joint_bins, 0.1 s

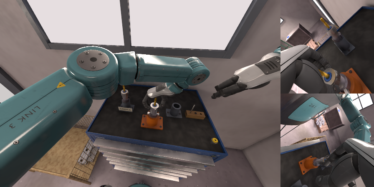R joints 68 67 -27 115 123 -91 -58, 366 -253 276, 32 15 -94, -28 96 6, 17, tips 15 25 125, 15 69 126, 7 43 74. L joints 107 -20 -104 59 98 -116 160, 429 -52 142, 0 -1 -100, -8 -100 1, 38, tips 15 -19 124, 22 -72 125, 4 -72 125. Torso joints 378. Base. Camera 129 4 482, 75 3 -66, 4 -100 0

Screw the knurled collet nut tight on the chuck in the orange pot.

128 128 128 128 128 128 128 45 128 128 128 128 128 128 128 128 128 128 128 128 128 128 128 128 55 128 128 128 128 129 128 128 128 128 128 128 128 128
